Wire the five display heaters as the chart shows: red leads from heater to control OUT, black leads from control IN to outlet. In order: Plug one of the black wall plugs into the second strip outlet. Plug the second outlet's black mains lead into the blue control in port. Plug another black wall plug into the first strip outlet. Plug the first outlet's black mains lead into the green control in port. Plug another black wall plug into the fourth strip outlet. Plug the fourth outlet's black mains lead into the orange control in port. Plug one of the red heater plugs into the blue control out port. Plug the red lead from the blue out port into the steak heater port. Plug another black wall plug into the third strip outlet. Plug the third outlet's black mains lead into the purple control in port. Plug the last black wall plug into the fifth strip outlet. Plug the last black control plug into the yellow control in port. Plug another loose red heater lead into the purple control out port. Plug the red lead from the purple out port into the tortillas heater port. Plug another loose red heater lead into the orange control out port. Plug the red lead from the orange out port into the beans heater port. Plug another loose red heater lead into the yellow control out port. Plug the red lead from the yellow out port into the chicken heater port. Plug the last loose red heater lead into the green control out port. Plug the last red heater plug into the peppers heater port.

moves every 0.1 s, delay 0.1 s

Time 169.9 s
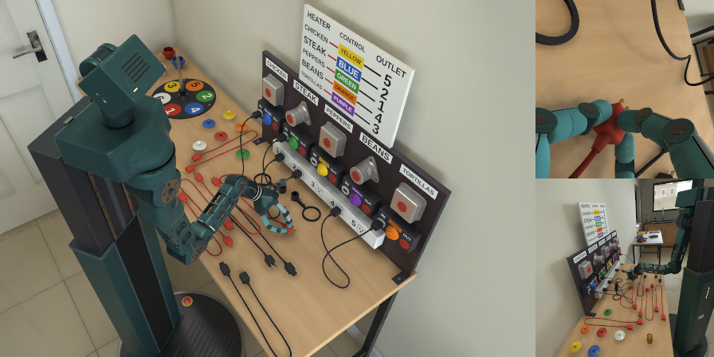C548 R518823482568558455477459412013t500478651i501501650m482510651e438792438

R495465520504494498500m518487489
R490458530503488497500i489494492m518487489
R486457537501483497500m517487489
R481460542499479498500t500518491i487492490m520485487
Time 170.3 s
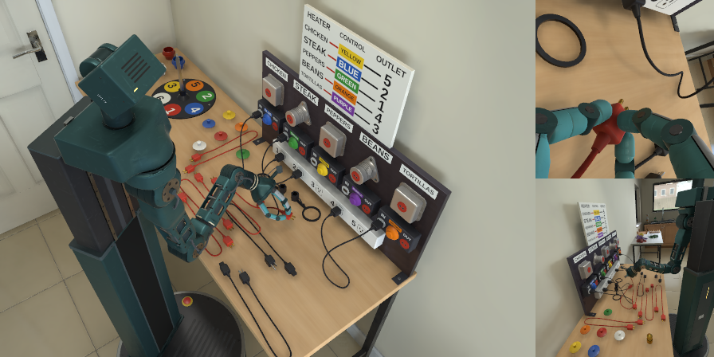C548 R515808493576556468488464408013t500478651i501501650m482510651e439791442

R477465544498477499500t499520490i485491488m522484485
R474468546498475498500i484491488m523483484
R473471546499475498500t499521489i484491487m524482483
R472472546499475498500t499520490i485492489m522483484
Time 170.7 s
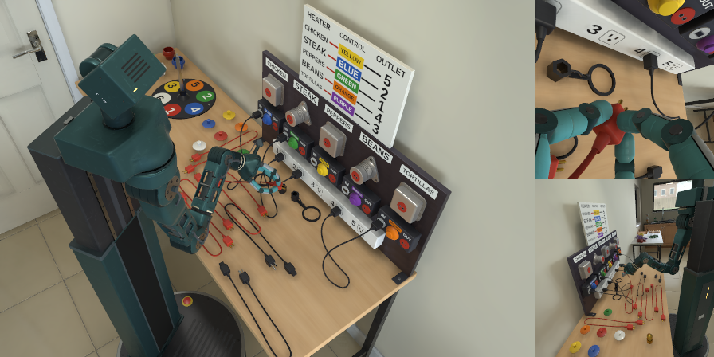C548 R507794510584554491515462409012t500478651i501500650m482510651e439790447

R472473546500476498500t499522489i483490487m525481482
R473475547501476498500t499522488m524481482
R477479550501476498500t499522488m524481482
R484484554500477498500t499522488i484491487m524481481
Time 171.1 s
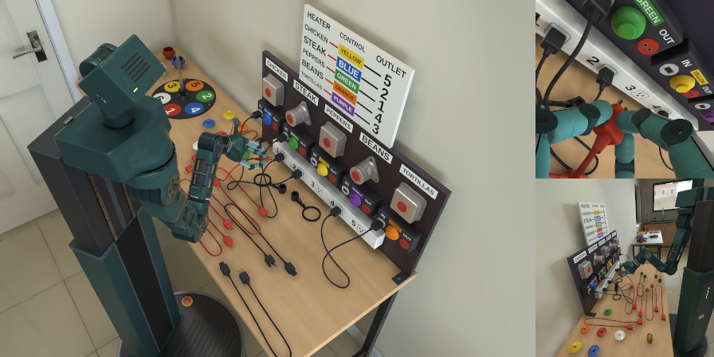C548 R494783531583551522545461420012t500479651i501500650m482510651e439787455

R495493557499480497500t499522488m525481481
R508505557499483497500t499522488i484491488m525481481
R517515550499486498500t499522488m525480481
R519519537499490500500t499522488i485491489m525480481
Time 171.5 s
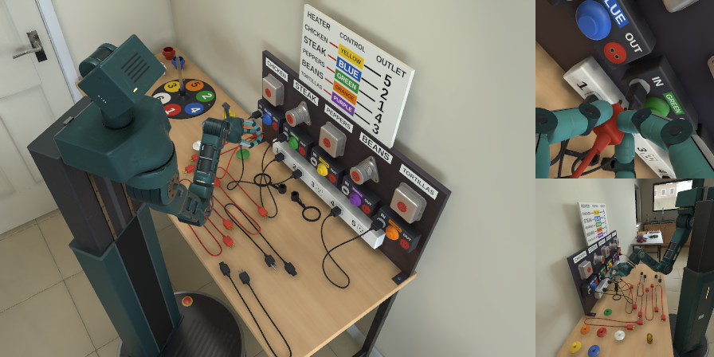C548 R491779556575548545565457437012t500479651i501500650m482510650e443782467

R516517522499494500500t499522488m525480481
R509510509t499523488m525480481
Rt499521489i487493491m523481482
Rt499516492i494497496m517484487
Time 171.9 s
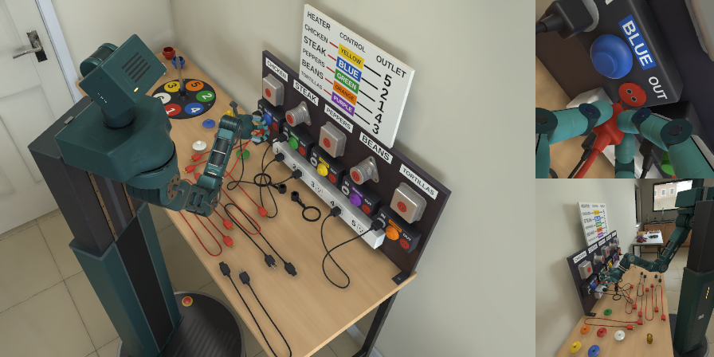C548 R497786567571548551570456444012t500479651i501500650m482510650e447778472

Rt499516492m517483487
Rt499517492m518483487
Rt499517492m518483487
Rt499517492m518483487
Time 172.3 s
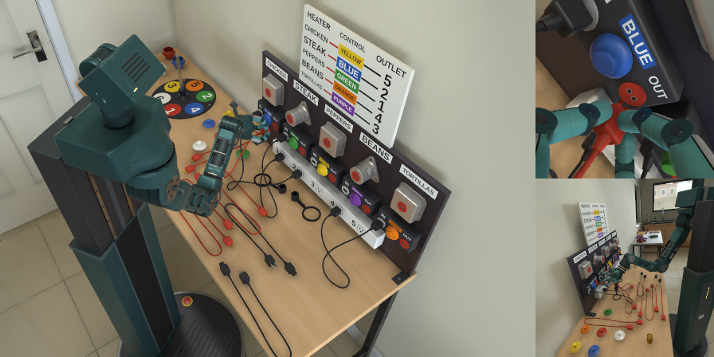C548 R497786567571548552571456444012t500478651i501501650m482510650e447778472

R502500501502500498500t499517492m518483487
R505500503504500496500t499517492m518483487
R506500504503500496500t499517492m518482487
R506500504t499517492i494497497m518482487
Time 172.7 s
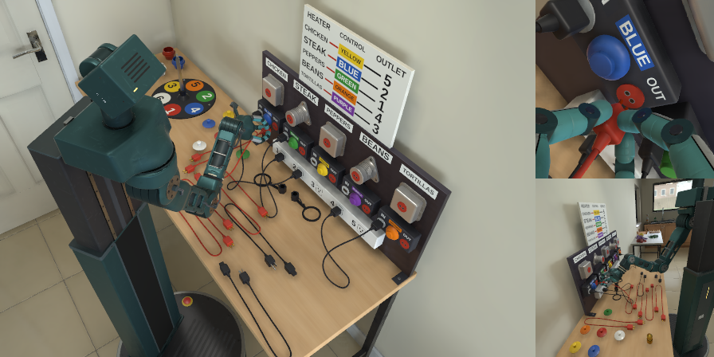C548 R499786568572544553569456443012t500478651i501501650m482510650e447779471

R506500504t499517491m518482486
R506500504t499517491m518482486
R506500504t499518491m518482486
R508500505t499518491m518482486
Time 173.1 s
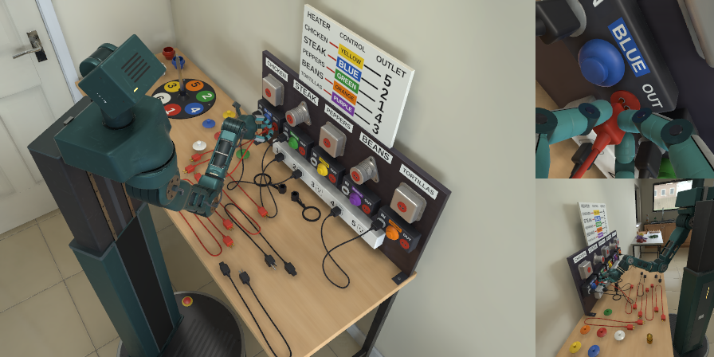C548 R501786570573543553569455443012t500478651i501501651m482510650e449778472

R508501504t499520490i493496496m521480484
Rt499522489i491495494m523479482
Rt499524487i488493492m526478479
Rt499524487m526478479
Rt499520490i490495494m523481483
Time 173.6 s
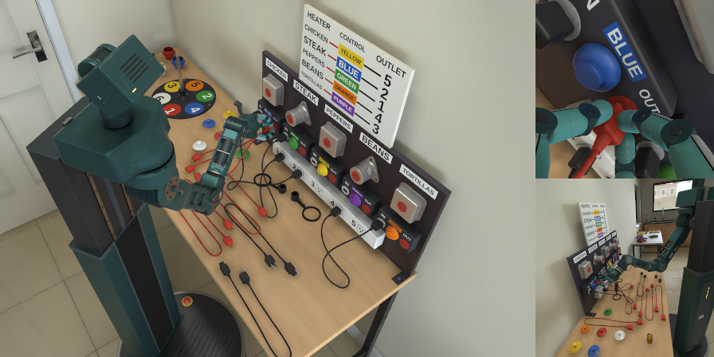C548 R502786570573543553569455443012t500479651i501501650m482510650e449777473

R503501501t500509496i496498497m510491494
R501500500t500499500i501500500m500500501
R500500500t500499500i501501500m499500500
Rt500499500i502501500m499501500
Rt500499499i503501500m499501499
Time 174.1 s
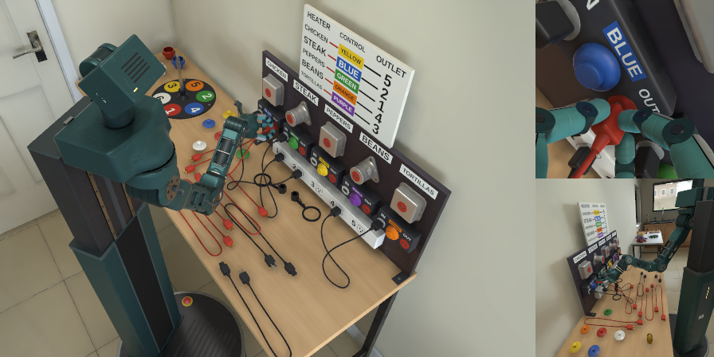C548 R502786570573543553569455443016t500476651i502501650m480511651e449777473

Rt500496500i505503501m497502500
Rt500493501i511506502m494503501
Ri515509501
Rt500498501i515509501m497501501
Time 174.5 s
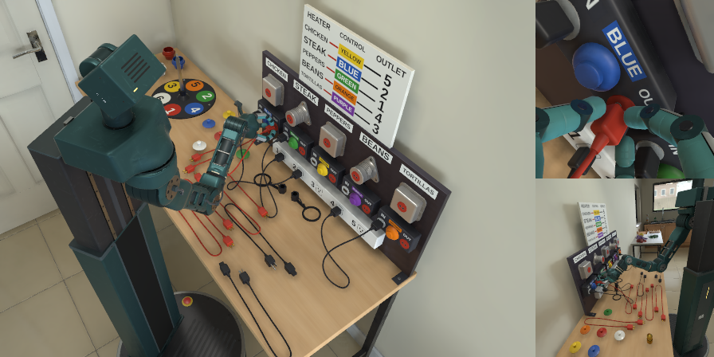C548 R502786570573543553569455443031t500470652i512507651m476514651e449777473

Rt500502501i511506501m500500501
R495503497501500499500t500504500m502499501
R490506493501500498500
R486507490501501498500
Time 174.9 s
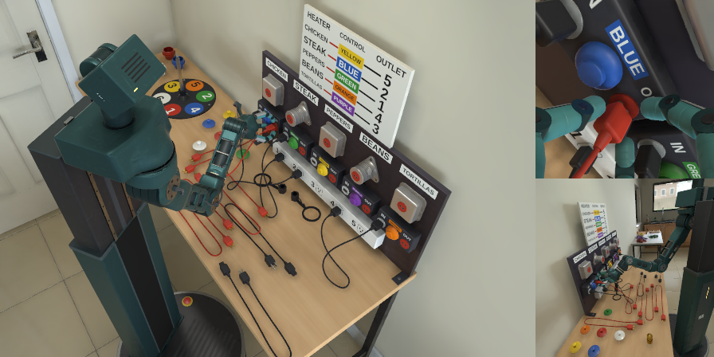C548 R501787570573542554568455442037t500472652i522513652m476514653e448778472

R486506490501501498500t500501500i499500500m502499500
R490505494t500502500i497498499m503498499
R497502498501500499500t500501500i499500500m501499500
Rt500501499i498499499m503498499
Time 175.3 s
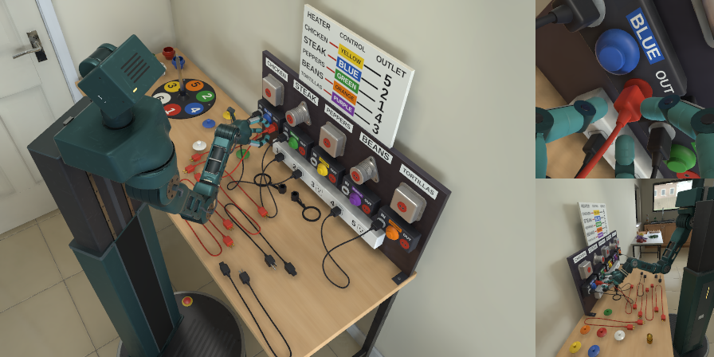C548 R496789566575540553567454441033t500474652i521512652m478512652e445781467

Rt500501500i501500500m500500501
Ri500500501m501500500
R500500500t500506501i495497501m505497500
Rt500511501i491495501m509495500
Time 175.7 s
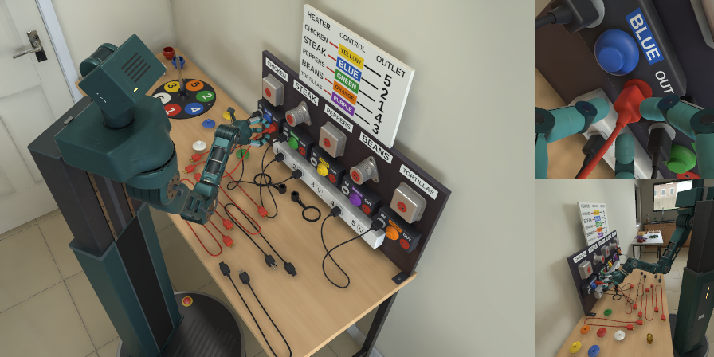C548 R496789566575539554566454441032t500475652i521512652m479512653e444782467

Rt500503499i496498498m505497498
Rt500502500i498499500m501499500
Rt500501500i499500500m501500500
Rt500505499i495497499m504498499
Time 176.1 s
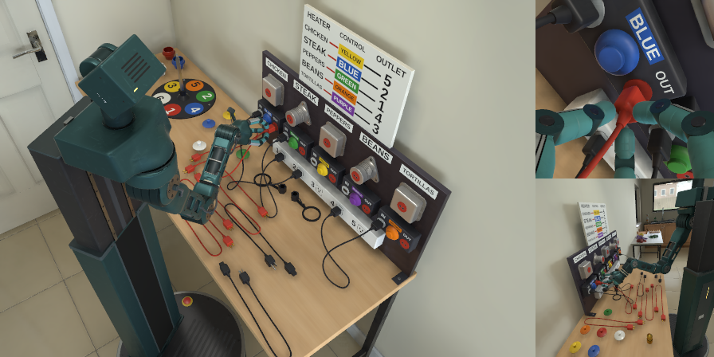C548 R496789567575539554566454441019t500482652i515509652m485509652e445781467

Rt500501500i499499500m500500501
Rt500501500i499499500m501500500
Rt500503499i496498498m504498498
Rt500507497i491495495m509495495
Rt500507497i491495495m509495496
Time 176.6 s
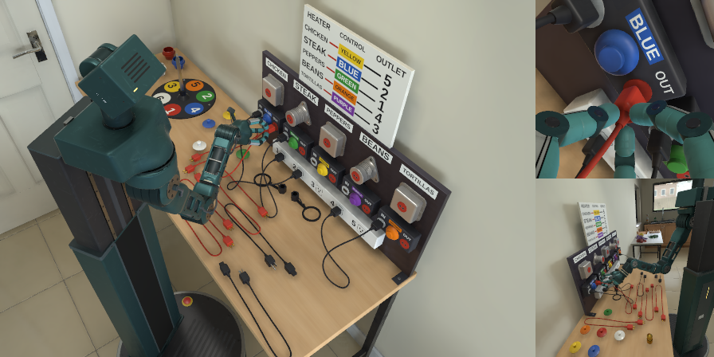C548 R496789567575539554566454441010t500486652i511506651m488507651e445781467

R500500500t500505498i495497497m506497497
R503499502t500505498i493496497m506496497
R507498505t500506497i492495496m508496496
R510498506
R513499507
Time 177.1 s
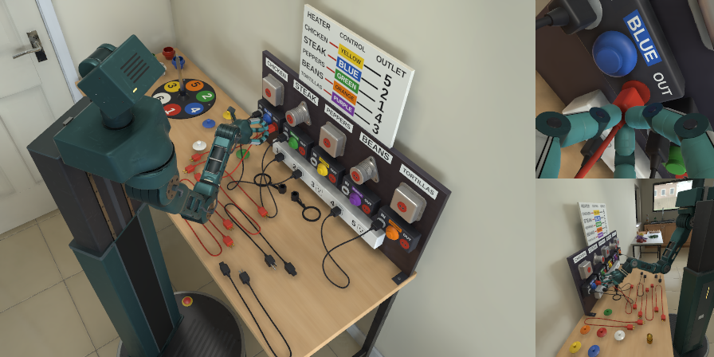C548 R497788567575539554567454441006t500488651i508505650m489506651e445781468

R514500508t500506497
R513501508
R511501506
hold
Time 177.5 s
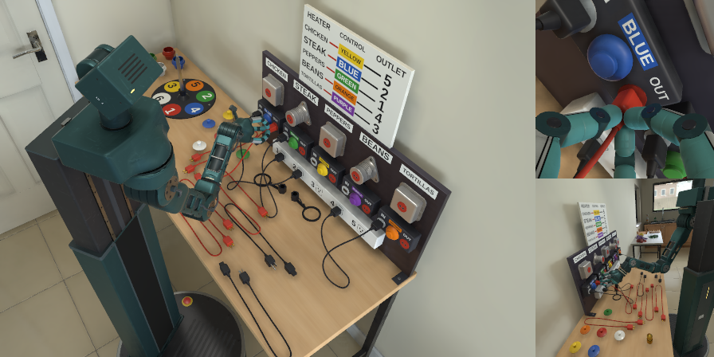C548 R498788568574540554567454441005t500488651i507504649m489506650e446780469

R511500506
hold
R510500505
R508501504
R507501504
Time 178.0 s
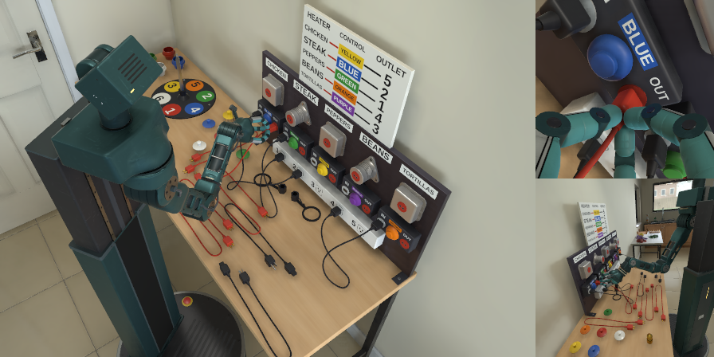C548 R498787568574540554567454441005t500488651i507504649m489506650e446780469

hold
hold
R503500501500500500500t500504498i497498498m505497498
R498497498t500501500i499500500m501499500
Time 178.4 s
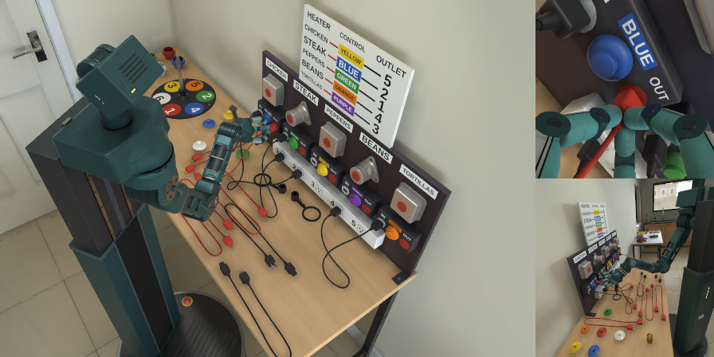C548 R498787568575540553567454441005t500488651i507504649m489506650e446780469

R494491495t500499500i501501500m499500500
R490483492500500500500t500499500i502501501m499501500
R487479490t500496500i506503501m496502500
R486480490t500489501i512507502m490506501
